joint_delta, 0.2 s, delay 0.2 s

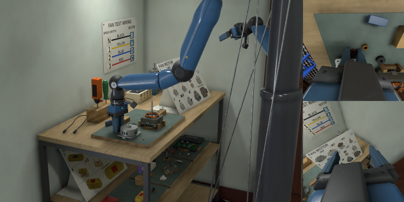R joints -1 -14 144 -1 -65 1, 495 -214 403, 91 0 -42, -1 -100 0, 94. L joints 42 13 69 0 -82 -17, 399 501 32, 0 0 -100, 41 -91 0, 24. Torso joints 817. Base. Camera -1265 1230 713, 84 -46 -29, -48 -88 0

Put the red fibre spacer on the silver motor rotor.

L500500500500500500476 B500500500
